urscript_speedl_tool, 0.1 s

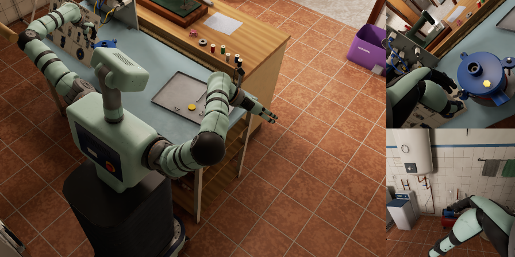R 258 958 837, 58 71 40, 59 -2 -81, 81, tips 13 -10 103, 18 89 104, 3 90 105. L -506 1176 1493, -9 98 -16, -49 -19 -85, 25, tips 12 -20 105, 21 -58 105, 6 -58 105. Base. Camera 1438, 1 79 62, 100 -1 0

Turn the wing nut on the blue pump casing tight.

speedl(in_tool([0.003, -0.003, 0.004, 0.00, 0.00, 0.00]), a=5) # right
rq_move(0) # right
set_thumb([0.000, 0.000, 0.000]) # right
set_index([0.000, 0.000, 0.000]) # right
set_middle([0.000, 0.000, 0.000]) # right
speedl(in_tool([-0.004, 0.012, 0.008, 0.00, 0.40, -2.18]), a=5) # left
rq_move(175) # left
set_thumb([0.000, 0.000, 0.000]) # left
set_index([0.000, 0.000, 0.000]) # left
set_middle([0.000, 0.000, 0.000]) # left
set_base([0.000, 0.000, 0.00])
